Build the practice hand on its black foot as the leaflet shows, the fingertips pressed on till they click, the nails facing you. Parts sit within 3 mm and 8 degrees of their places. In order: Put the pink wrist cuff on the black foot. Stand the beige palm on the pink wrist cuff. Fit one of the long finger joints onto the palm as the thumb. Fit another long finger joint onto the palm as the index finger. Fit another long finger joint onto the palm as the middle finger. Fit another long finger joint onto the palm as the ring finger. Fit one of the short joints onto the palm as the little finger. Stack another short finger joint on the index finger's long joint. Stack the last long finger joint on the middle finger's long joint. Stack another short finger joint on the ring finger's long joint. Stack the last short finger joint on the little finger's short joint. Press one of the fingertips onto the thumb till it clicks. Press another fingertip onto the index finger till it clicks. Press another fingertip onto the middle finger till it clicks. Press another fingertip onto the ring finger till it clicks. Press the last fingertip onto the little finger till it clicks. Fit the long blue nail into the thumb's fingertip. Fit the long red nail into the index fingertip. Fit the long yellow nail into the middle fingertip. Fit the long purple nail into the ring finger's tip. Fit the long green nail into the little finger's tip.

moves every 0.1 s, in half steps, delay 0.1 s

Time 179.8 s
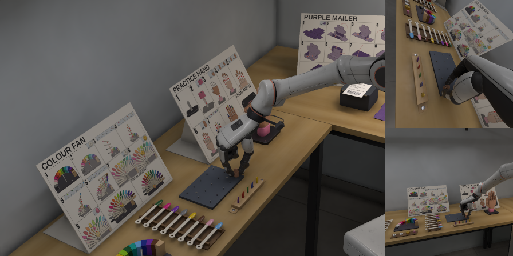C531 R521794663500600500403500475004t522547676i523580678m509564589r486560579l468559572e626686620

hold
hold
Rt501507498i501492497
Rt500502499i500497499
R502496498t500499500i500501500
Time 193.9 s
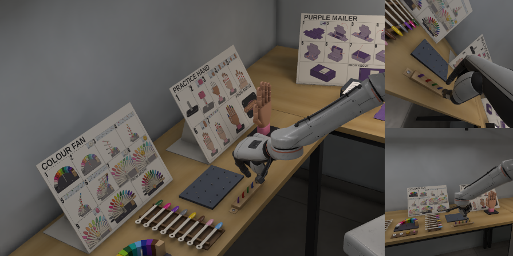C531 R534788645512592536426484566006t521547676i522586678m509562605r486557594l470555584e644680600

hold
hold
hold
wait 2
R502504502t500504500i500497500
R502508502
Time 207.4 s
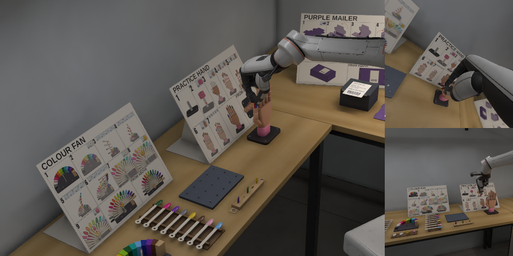C531 R541742695501598520431486571000t522557676i524576677m509564589r485561580l469559572e652680601

R528474597
R526480595502502502500
R524490584502504502500
R517504561
R509518532
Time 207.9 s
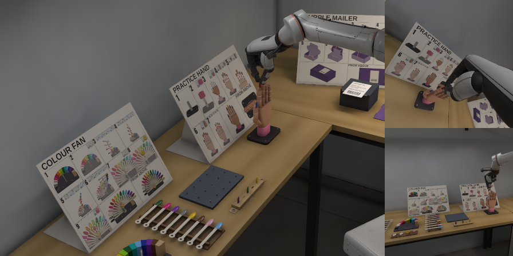C531 R548737720501598520432486572000t522557676i524576677m509564589r485561580l469559572e644681610

R505520509
hold
hold
R502498498502500500500
hold
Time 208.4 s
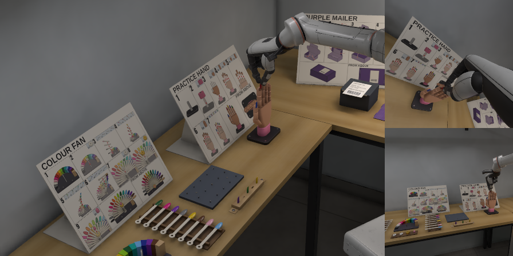C531 R548740723501598521432485572000t522557676i524576677m509564589r485561580l469559572e643681612

hold
R500498498
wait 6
R502498498
hold
hold
hold
hold
hold
R502498498500498498500
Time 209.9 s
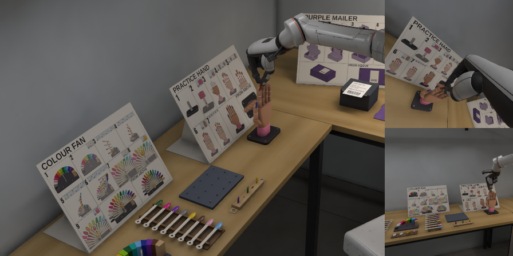C531 R548740723501598521432485572000t522557676i524576677m509564589r485561580l469559572e643681612

R500500502501496496500
R497504504499496496500
R498506502
R500506500t502508498
R502506498
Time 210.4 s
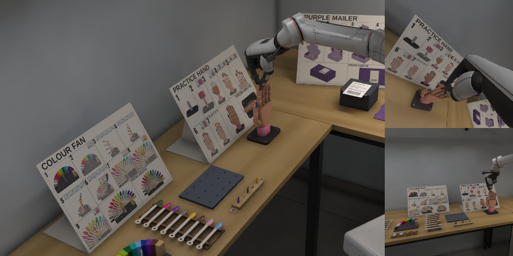C531 R547742723503598521430488570000t522557676i524576677m509564589r485561580l469559572e641682614

R502506498
R502506498
R502506498
R504504499
R504502499
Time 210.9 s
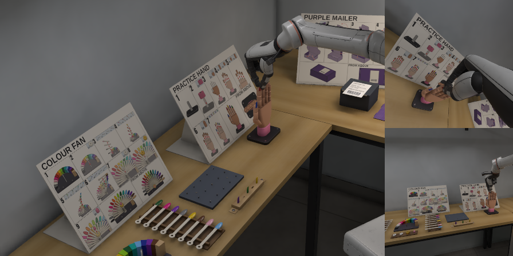C531 R547744723503598521430487570000t522557676i524576677m509564589r485561580l469559572e641681613

R502502498
hold
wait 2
Rt500504499i500496499
Rt500499500i500499500
R502498500i500501500
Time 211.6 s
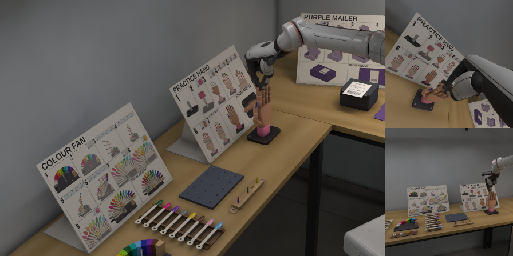C531 R548744723503598521430487570000t522556676i524576677m509564589r485561580l469559572e642681613

Rt500498500i500502500
Rt501498500i500503500
R502496498t501497500i500503500
R501482490t500494500i499508500m500498506r500497504l501498504
R499468478t499494500m500499506r501496505
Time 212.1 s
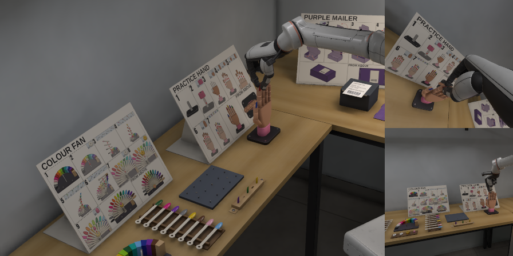C531 R548744723503598521430487570000t523553676i524579678m509564589r485561580l469559572e642681613

R496476449502498500500m500498511r500498509l501498509
R494496420m500500507r500499505l501499507
R492514404m500501506r500500504
R489524399i499500500m500500503r500500503l500500502
R488532403m499500503r500500503l500500502
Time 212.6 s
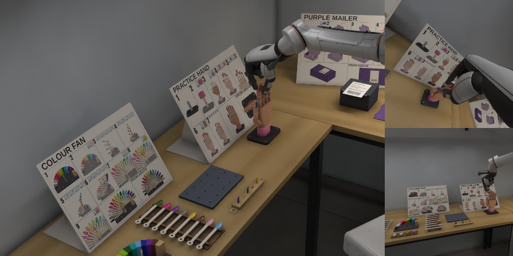C531 R546742707503598522430486570005t522547676i523586678m509562600r486557589l470556582e648680605

R488540403m499500503r500500503
R490546403498498500500m500500503r500500503l501500502
R490550405l501499501
R491552410
R491558414
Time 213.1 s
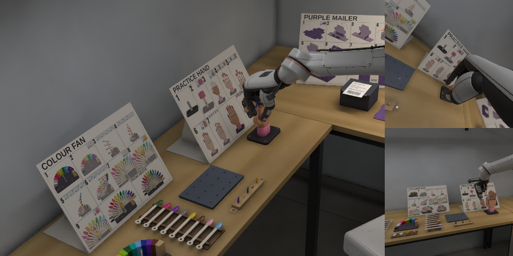C531 R542753681502597523429485569006t522547676i522586678m509562605r486557593l470556584e658680598

R490564418498498500500
R490570422
R492576430
R495582439496498499500
R497584455
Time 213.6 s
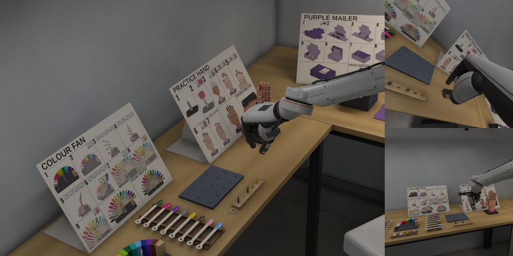C531 R539771659502597523429485569005t522547676i522586678m509562605r486557593l470555584e659680598

R498576473498498500500
R500558490
R502538498
R502516500
R502504500
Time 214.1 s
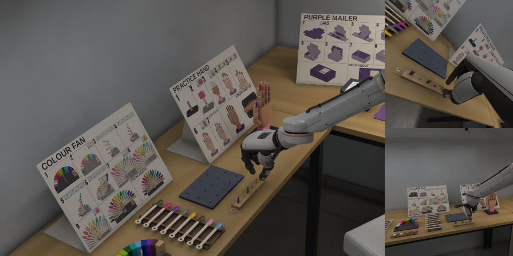C531 R538789652503597522428487568005t522547676i522586678m509562605r486557593l470555584e652680600

hold
hold
hold
hold
hold
R502498502
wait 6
R502504498t499504500i500497500
R500510498
